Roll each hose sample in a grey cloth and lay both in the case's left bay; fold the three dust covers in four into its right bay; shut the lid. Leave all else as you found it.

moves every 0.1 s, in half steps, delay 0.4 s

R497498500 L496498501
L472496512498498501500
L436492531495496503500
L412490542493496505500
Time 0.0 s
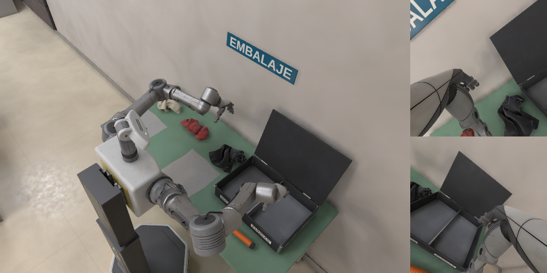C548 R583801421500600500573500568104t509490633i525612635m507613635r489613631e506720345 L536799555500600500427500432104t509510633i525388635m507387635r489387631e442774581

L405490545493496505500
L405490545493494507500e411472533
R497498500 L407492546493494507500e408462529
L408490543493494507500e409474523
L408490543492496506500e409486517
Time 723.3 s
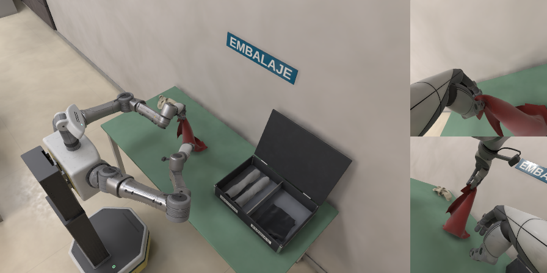C548 R482850527513593535530463588039t514523634i525579635m507578635r489579632e478786404 L473832585506598517468518407000t518453632i524440635m506442634r489446631e387810595

Lt502479490
Lt502479490
Lt502479490
Lt502479490
Lt502479490
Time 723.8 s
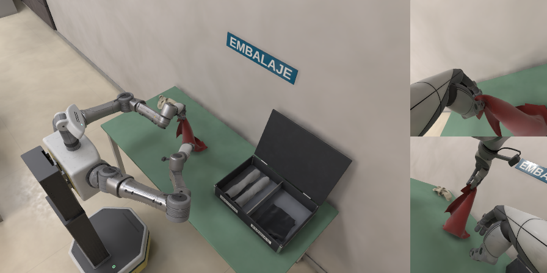C548 R482850527513593535530463588039t514523634i525579635m507578635r489579632e478786404 L473832585506598517468518407000t518453632i524440635m506442634r489446631e387810595

Lt502479490
Lt502479490
Lt502479490
Lt502479490
Lt502479490
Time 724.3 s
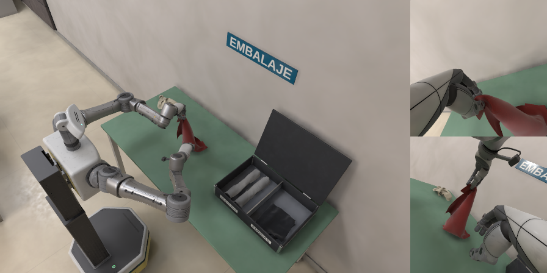C548 R482850527513593535530463588039t514523634i525579635m507578635r489579632e478786404 L473832585506598517468518407000t518453632i524440635m506442634r489446631e387810595

Lt502479490
R491500509505506504500t500499500i500501500m500501500r500501500 Lt502479490
R481502521510514510500 Lt502479490
R474504528515520514500 Lt502479490
R472504530516522516500 Lt502479490
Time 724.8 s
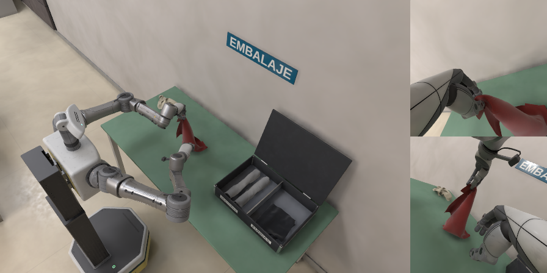C548 R482850527513593535530463588039t514523634i525579635m507578635r489579632e478786404 L473832585506598517468518407000t518453632i524440635m506442634r489446631e387810595

R472504530516522516500 Lt502479490
R472502530515522514500 Lt502479490
R472504530515522514500 Lt502479490
R472504530516522516500e520544545 Lt502479490
R472504530518522515500e518544553 Lt502479490
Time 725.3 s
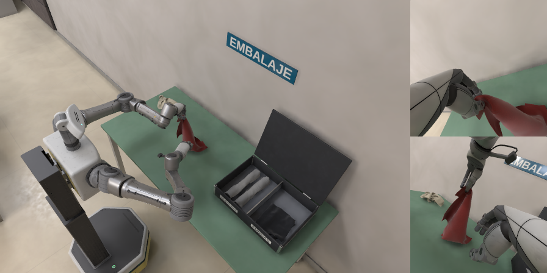C548 R476851534508589545550457575041t514522634i525579635m507579636r489580632e482795410 L473832585506598517468518407000t518453632i524440635m506442634r489446631e387810595

R472504530516522513500 Lt502479490
R472506530515522514500 Lt502479490
R470504531515522514500 Lt502479490
R470506531515522514500 Lt502479490
R472506530515522514500 Lt502479490
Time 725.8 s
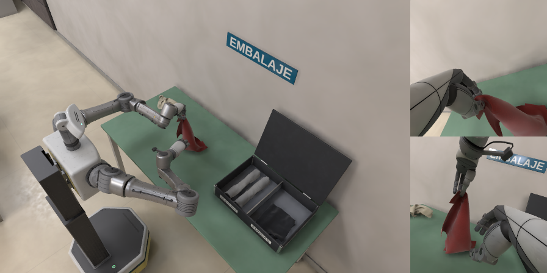C548 R469853543506582557571456556041t514522634i525579635m507579636r489580632e486807422 L473832585506598517468518407000t518453632i524440635m506442634r489446631e387810595

R478508531515522514500t500499500i500501500m500501500r500501500e498554563 Lt502479490
R483512532516524516500e495552562 Lt502479490
R488516531516524516500 Lt502479490
R490518531515522514500t500499500 Lt502479490
R492518530515522514500 Lt502479490
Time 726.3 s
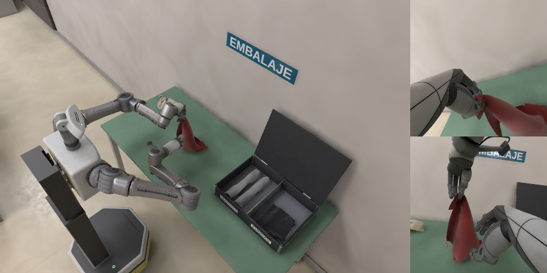C548 R463854552508574567586461533041t514522634i525580635m507580636r489580632e487823439 L473832585506598517468518407000t518453632i524440635m506442634r489446631e387810595

R492516530515522514500 Lt502479490
R489516530515522514500 Lt502479490
R489514532515522514500e465572544 Lt502479490
R489516532515522514500e453584538 Lt502479490
R490518531518524515500e446584538 Lt502479490
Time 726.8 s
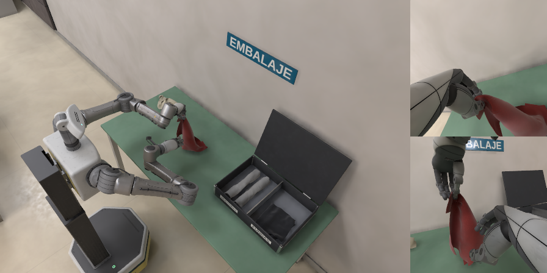C548 R461859560513565575596472508043t514521634i525580635m507580636r489581632e483838453 L473832585506598517468518407000t518453632i524440635m506442634r489446631e387810595

R490516531518524515500e443578538 Lt502479490
R490516531515522514500e438574537 Lt502479490
R490516531515522514500e433570537 Lt502479490
R488516531516522513500e430564540 Lt502479490
R491512521511516509500e448544530 Lt502479490
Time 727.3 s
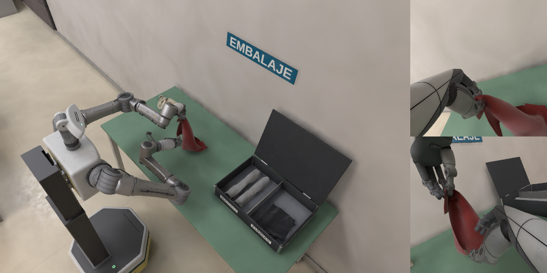C548 R460864569520556580598487484043t514521634i525580635m507580636r489581632e470859464 L473832585506598517468518407000t518453632i524440635m506442634r489446631e387810595

R494504509505508504500 Lt502479490
R498500501 Lt502479490
Lt502479490
Lt502479490
Lt502479490
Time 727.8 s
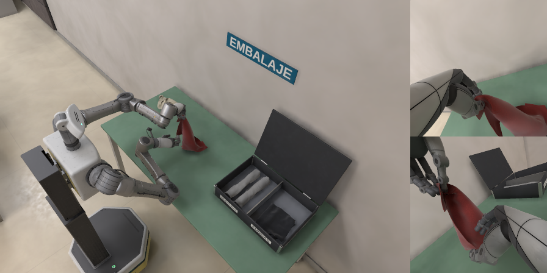C548 R458867576528550582595500468043t514521634i525580635m507580636r489581632e456873472 L473832585506598517468518407000t518453632i524440635m506442634r489446631e387810595

Lt502479490
Lt502479490
R500498500 Lt502479490
Lt502479490
Lt502479490
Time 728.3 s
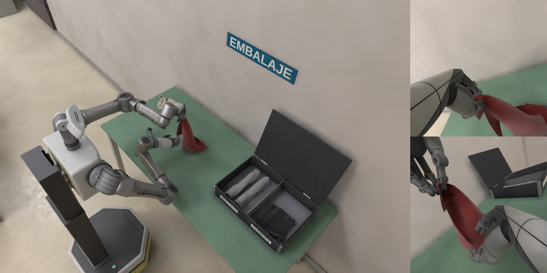C548 R458867576528550582595500468043t514521634i525580635m507580636r489581632e456873472 L473832585506598517468518407000t518453632i524440635m506442634r489446631e387810595

Lt502479490
Lt502479490
R499504506t500503500i500497500m500496500r500496500 Lt502479490
R504514519t500504500i500498500m500498500e479516505 Lt502479490
R508522529t501512498i499493499m500496499e464526508 Lt502479490
R509526530t500501500i500498500m500499500e461528510 Lt502479490
R510526532t500505499i500497499m500497499e469520512 Lt502479490
R510526532t499496501i501501500m499500500 Lt502479490
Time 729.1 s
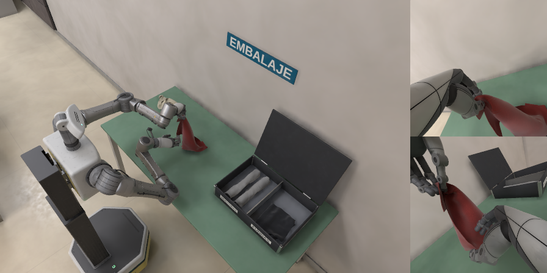C548 R459868577528550582595500468041t514522634i525579635m507579636r489579632e454874472 L473832585506598517468518407000t518453632i524440635m506442634r489446631e387810595

R507520524 Lt502479490
Rm500501501 Lt502479490
R498500501 Lt502479490
Lt502479490
Lt502479490
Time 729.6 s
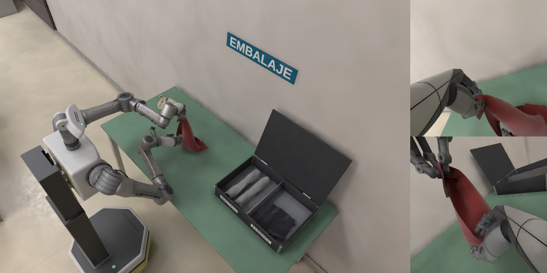C548 R462875586528550582595500468032t515527634i525575635m506576635r489577632e448878476 L473832585506598517468518407000t518453632i524440635m506442634r489446631e387810595

Lt502479490
Rt501503500i500498500m500496499r500496500 Lt502479490
Rt501505500i500497500m500494499r500495500 Lt502479490
Rr500495500 Lt502479490
Rt501504500i500497500m500495500r500494500 Lt502479490
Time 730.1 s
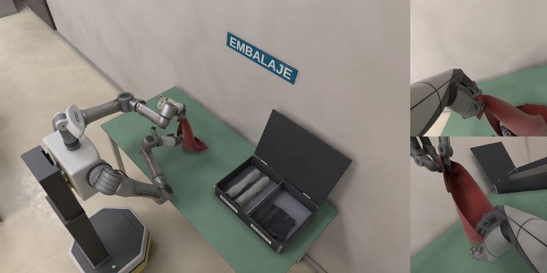C548 R462876587528550582595500468035t514525634i525576635m507577636r489577632e448878476 L473832585506598517468518407000t518453632i524440635m506442634r489446631e387810595

Rt501503500i500497500m500496500r500495500 Lt502479490
Rt501503500i500497500m500496500r500494500 Lt502479490
Rt501503500i500497500m500496500r500494500 Lt502479490
Rt501503500i500497500m500496500r500494500 Lt502479490
Rt501503500i500497500m500496500r500494500 Lt502479490
